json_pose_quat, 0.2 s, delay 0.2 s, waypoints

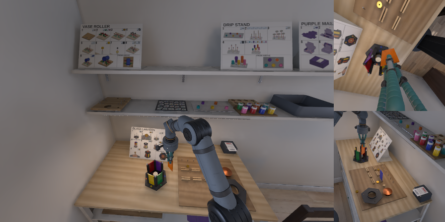R 568 178 237, 0 0 -100, -35 -94 0, 9. Base. Camera 31 173 918, 88 5 -47, 5 -100 0
{"arm": {"position": [0.568, 0.178, 0.237], "rotation": [0.001, 0.984, -0.177, -0.001], "gripper": 0.009}, "base": [0.000, 0.000, 0.000]}

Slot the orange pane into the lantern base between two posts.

{"arm": {"position": [0.571, 0.318, 0.257], "rotation": [0.000, 0.933, -0.361, 0.002], "gripper": 0.000}}
